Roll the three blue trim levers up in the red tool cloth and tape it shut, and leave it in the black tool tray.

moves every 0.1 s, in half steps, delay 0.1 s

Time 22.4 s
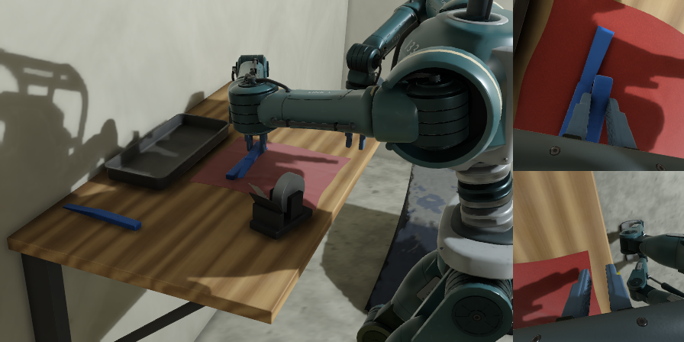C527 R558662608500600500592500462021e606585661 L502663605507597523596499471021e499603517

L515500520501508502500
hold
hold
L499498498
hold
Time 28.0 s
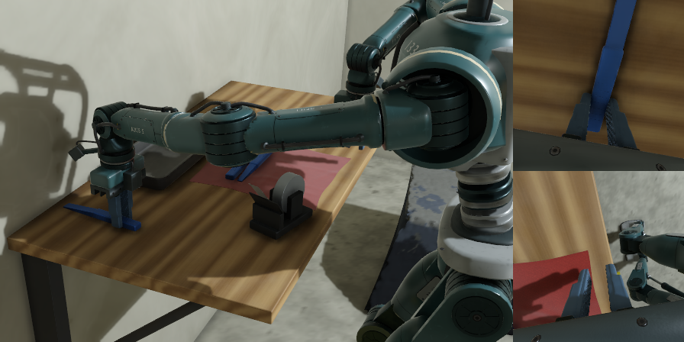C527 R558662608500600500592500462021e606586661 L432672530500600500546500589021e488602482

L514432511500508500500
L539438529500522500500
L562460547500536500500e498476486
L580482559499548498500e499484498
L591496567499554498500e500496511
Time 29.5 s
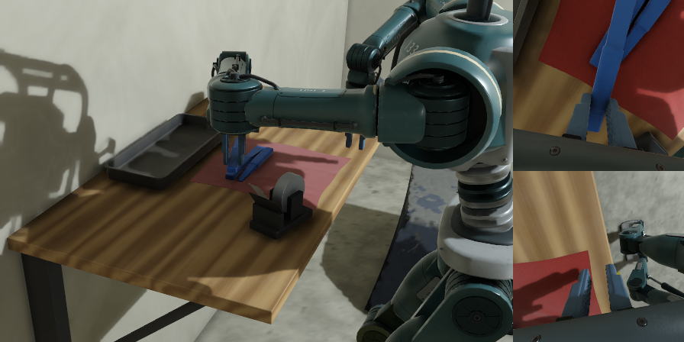C527 R558662608500600500592500462021e606586661 L492658576500600500599500485021e492596503

L560528546502536499500
L536532528500522500500
L516516512
hold
hold
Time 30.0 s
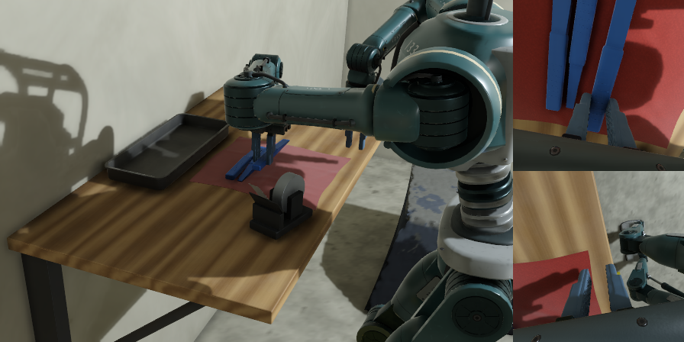C527 R558662608500600500592500462021e606586661 L503663585500600500592500461021e495599511

hold
R465500496 L491522504e503504501
R436500489 L483542505
R450500491 L485540505
R485500496 L491524504500500500510
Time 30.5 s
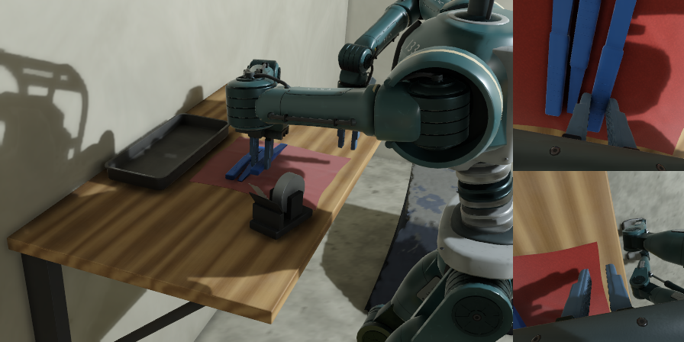C527 R549662607500600500592500462021e596584660 L501668586500600500592499462021e496602512

L499510503501500502509
hold
L497502499
hold
hold
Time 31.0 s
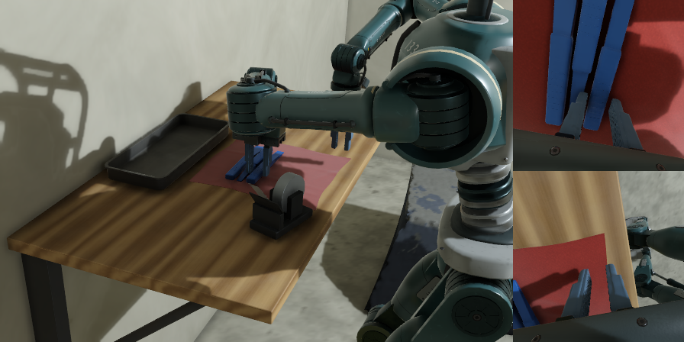C527 R549662607500600500592500462021e596584660 L500670586500600500592500462030e497603512

L499498498
L498476496
L496456491
L491458460
L495474428
L529488426e474484435
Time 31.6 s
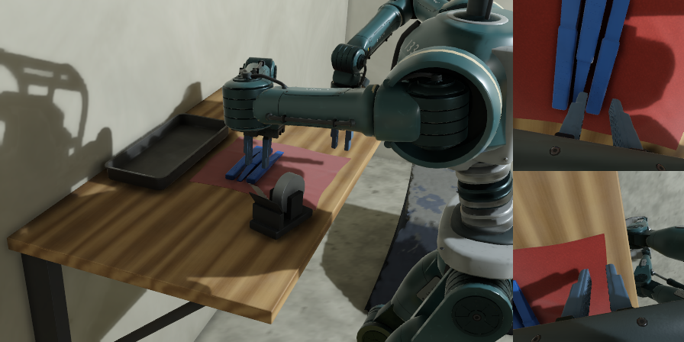C527 R549662607500600500592500462021e596584660 L499663580499600500592501462030e492599503

L571496443
L594500454
L596502460
L598502459
L590502461
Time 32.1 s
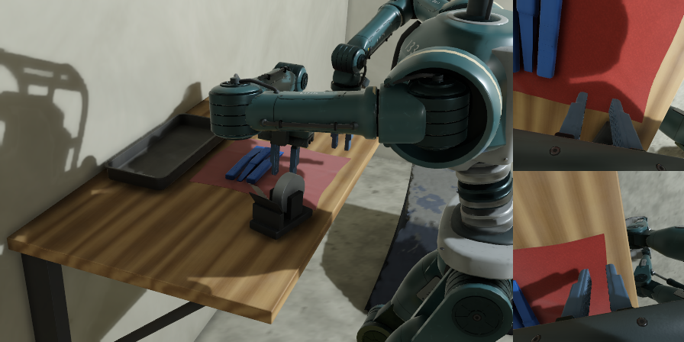C527 R549662607500600500592500462021e596584660 L517662567499600500592501462030e490598497

L557502475
hold
L502500499
L500500500
R498504501 L501504502499500498491
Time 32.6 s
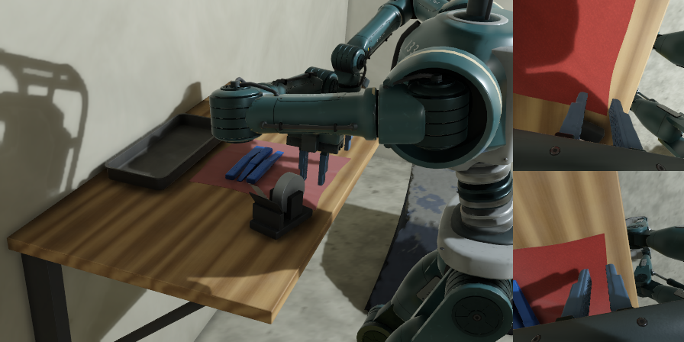C527 R549662607500600500592500462021e596584660 L529662561500600500592500462030e490599498

R496522502 L499522503
R493538503 L498538501
R493542503 L500540500e503514501
R495536502 L500536500
R499530503 L500530500
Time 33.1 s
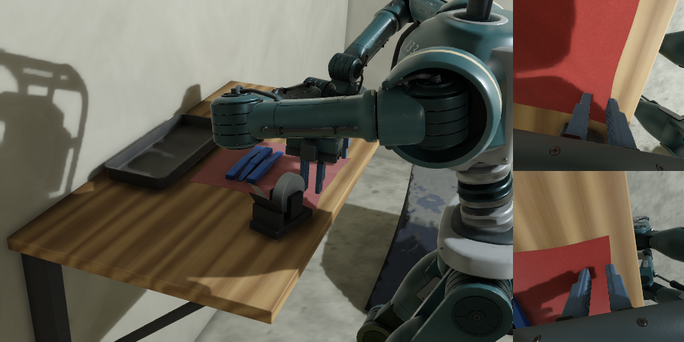C527 R547669607500600500592500462021e593587660 L529669562500600500592499462021e491602498

R500522500 L500524500
R500512500 L500512500
hold
hold
R498510501499500498492 L498510501500500500492
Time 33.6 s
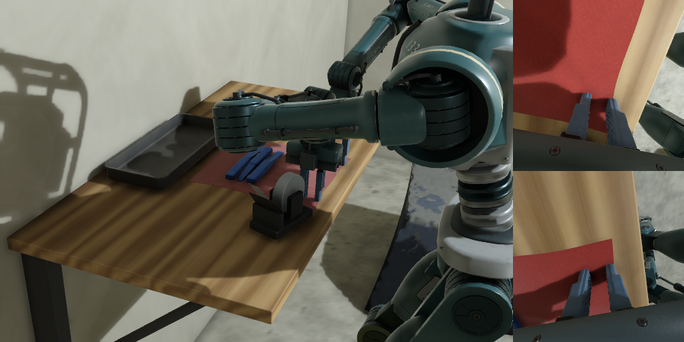C527 R547673607499600501592501462021e592588660 L529672562500600500592500462021e491604498

R495510502499500498490 L495510502500500500490
R493510503499500498491 L490510502499500498492
R495510504499500498494 L490510502499500498494
R495510504 L492510501
R497510503 L494510501498500501500
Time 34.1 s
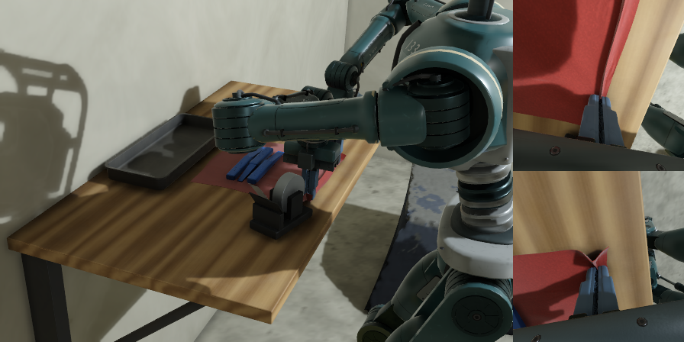C527 R546673608500600501592501462002e591588659 L528672563500600501592500461003e491604498

hold
R495508504 L493508499
R495498504 L491498500
R493488505 L492488501
R495478504 L495478502
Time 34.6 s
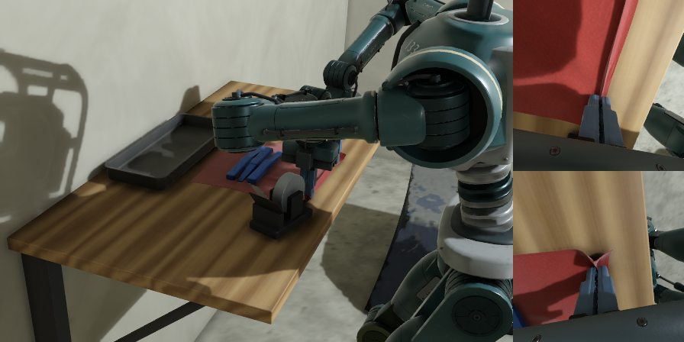C527 R545672608500600500592500462002e591588659 L527672563500600500592500462002e491604498

R496476502 L496474500
R498486501 L497484499
hold
hold
R481480511497500493500 L480480509496500491500
